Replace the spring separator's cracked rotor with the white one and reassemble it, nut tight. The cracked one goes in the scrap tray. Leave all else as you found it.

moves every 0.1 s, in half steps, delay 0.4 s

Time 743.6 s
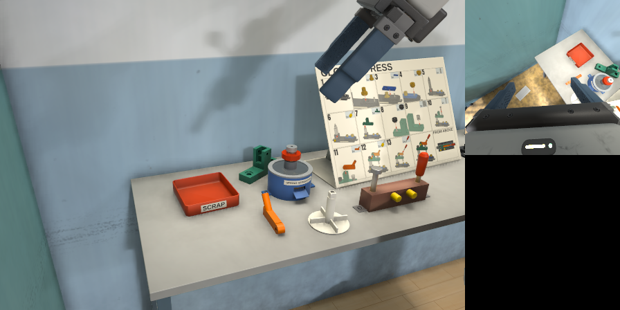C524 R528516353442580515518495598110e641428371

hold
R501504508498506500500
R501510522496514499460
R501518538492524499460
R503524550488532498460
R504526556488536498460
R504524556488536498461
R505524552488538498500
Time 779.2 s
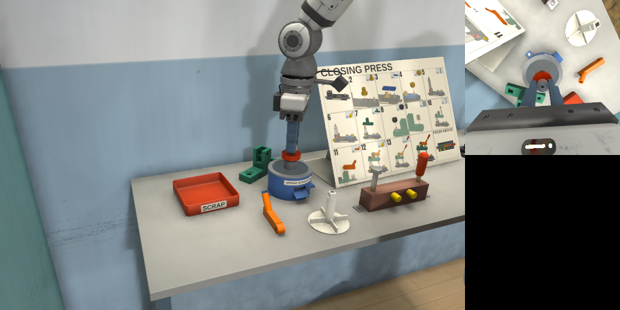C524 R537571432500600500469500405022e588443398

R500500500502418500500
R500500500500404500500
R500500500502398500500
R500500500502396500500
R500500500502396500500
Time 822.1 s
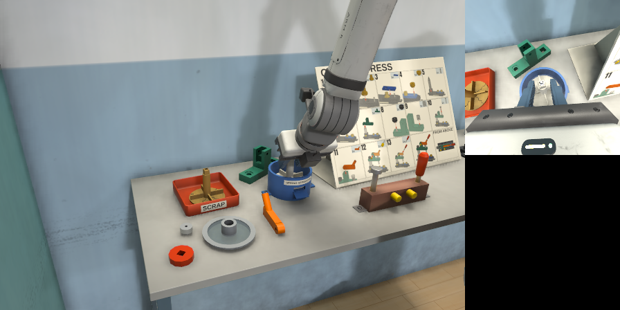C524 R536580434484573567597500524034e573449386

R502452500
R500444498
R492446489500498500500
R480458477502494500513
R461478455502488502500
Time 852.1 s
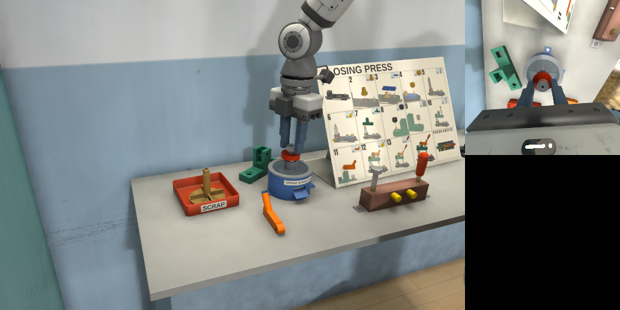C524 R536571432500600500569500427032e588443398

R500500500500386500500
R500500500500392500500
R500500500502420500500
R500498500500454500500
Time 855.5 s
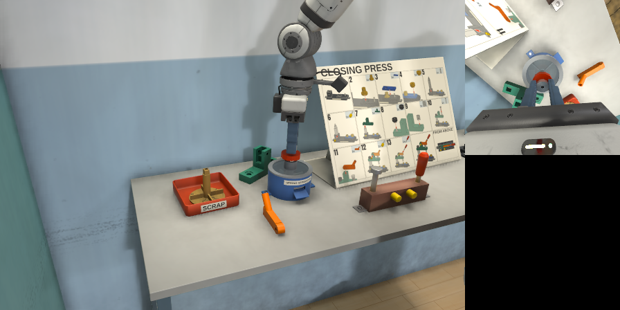C524 R536572432501600500466500406022e588443398

R500500502500614502500
R500500502500614502500
R500500502500616502500
R500500502500616502500
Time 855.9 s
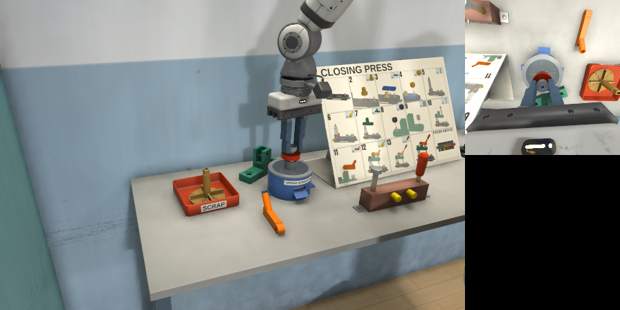C524 R536572431500600500407500462022e588443398

R500500502500614502500
R500500502500614502500
R500500502500614502500
R500500502500616502500
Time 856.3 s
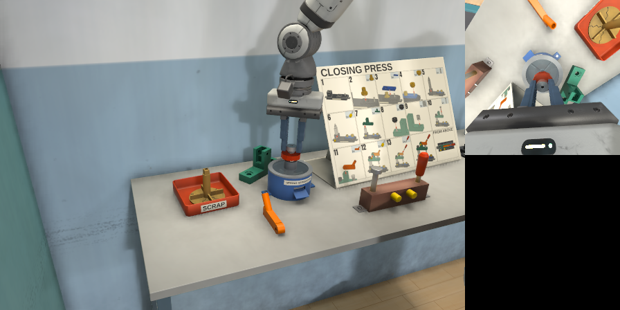C524 R536572431501600500410501543022e588443398

R500500500500610502500
R500500500500580500500
R502500500500546500510
R502500500500520500500
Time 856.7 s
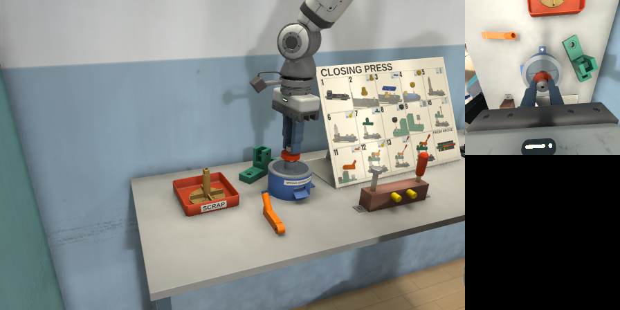C524 R536572432500600500471500596022e588443398

hold
hold
R500500500500494500500
R500500500500470500500
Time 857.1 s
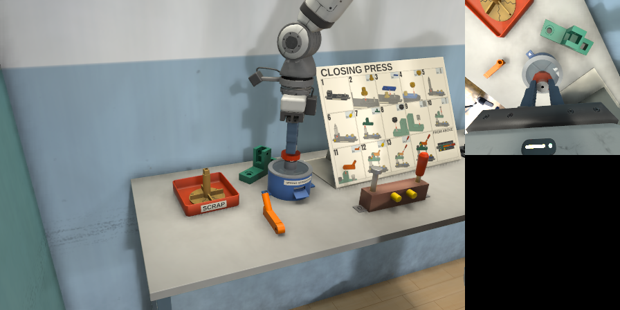C524 R536572432500600500529500596022e588443398

R500500500502442500500
R500498500502414500500
R500498500500396500500
R500500500500388500500
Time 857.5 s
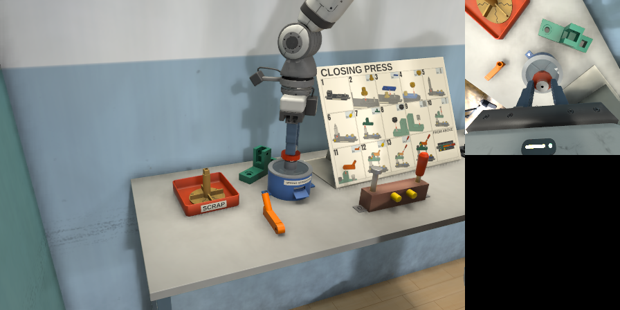C524 R537572432500600500530500595032e588443398

R500500500500386500500
R500500500500384500500
R500500500500384500500
R500500500500386500500
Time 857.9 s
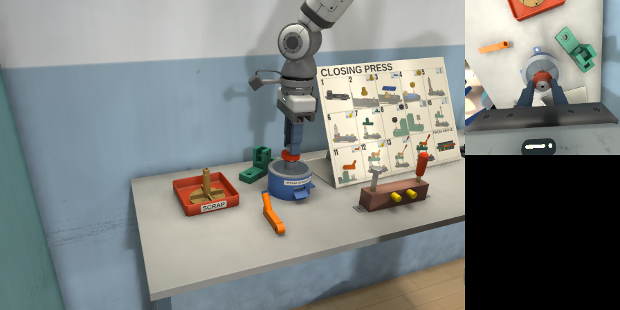C524 R537572432500600500474500597032e588443398

R500498500500386500500
R500498500500386500500
R500500500502386500500
R500500500502386500500
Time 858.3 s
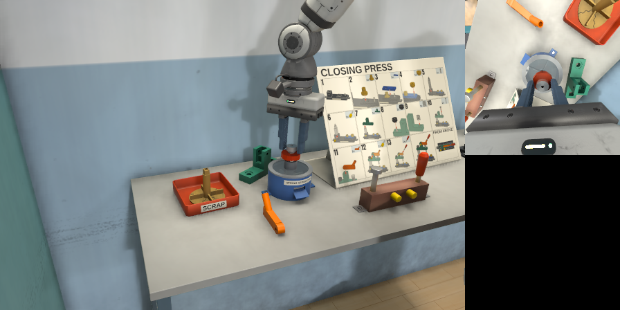C524 R536572432500600500411500546032e588443398

R500500500500386500500
R500500500500384500500
R500500500502384500500
R500500500502386500500
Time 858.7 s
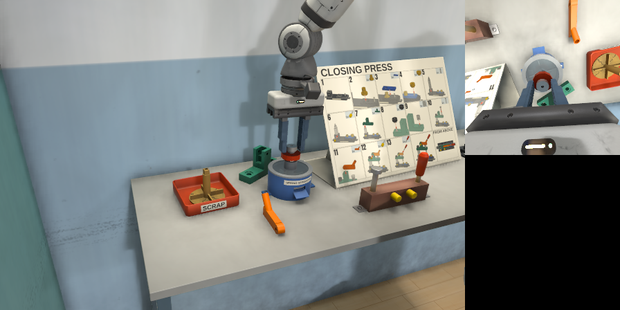C524 R536572432500600500406500466032e588443398

R500498500502386498500
R500500500500386498500
R500500500500386500500
R502500500500386500500
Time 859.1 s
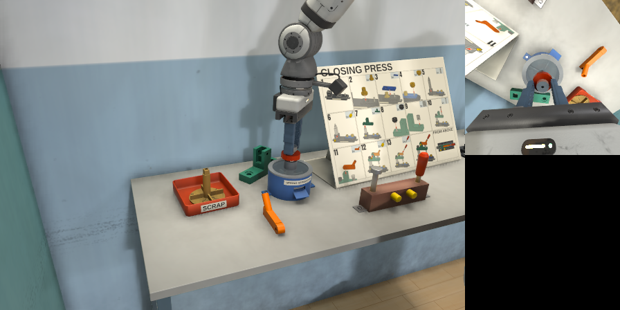C524 R536572432500600500462500407032e588443398

R502498500502386500500
R500500500502384500500
R500500500500384500500
R500500500500386500500
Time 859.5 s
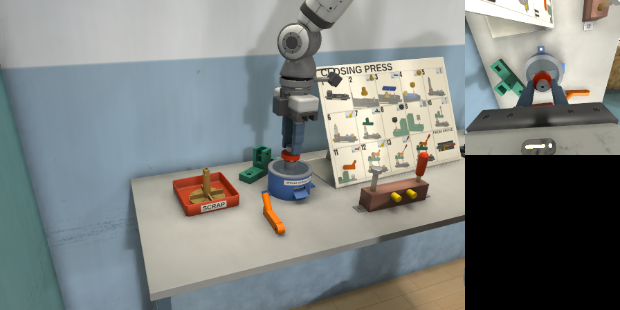C524 R536572432500600500543500409032e588443398

R500498500500386500500
R500500500502386500500
R500500500502392500500
R500500500500420500500
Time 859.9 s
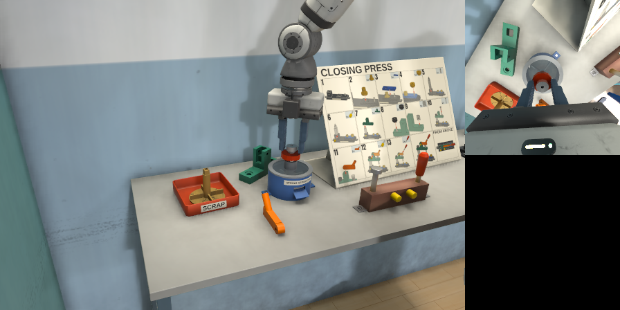C524 R536572432500600500596500471032e588443398

R500498500500454500500
R500500500500480500500
hold
hold
